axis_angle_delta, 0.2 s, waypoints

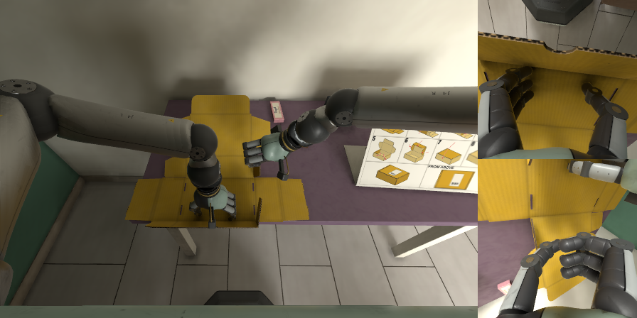R 537 -48 127, 22 52 -82, -26 84 47, 0, tips 0 0 145, 23 11 108, 0 12 108, -23 11 108. L 413 75 24, 1 -1 -100, -6 100 -1, 80, tips 0 50 145, 23 -48 146, 0 -48 146, -23 -48 146. Base. Head 0 52. Camera 131 -1 660, 61 0 -79, 0 -100 0

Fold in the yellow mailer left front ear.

right position: -1.8 -0.3 0.4; rotation: -0.87 0.45 -0.21 6.8; thumb: 0.0 0.0 0.0; index: 0.0 0.0 0.0; middle: 0.0 0.0 0.0; ring: 0.0 0.0 0.1
left position: -2.1 -0.1 -0.1; rotation: 0.34 0.77 -0.54 0.2; gripper: 7.9; thumb: 0.0 0.0 0.0; index: 0.0 -0.1 0.0; middle: 0.0 0.0 0.0; ring: 0.0 0.0 0.0
base: 0.0 0.0 0.0
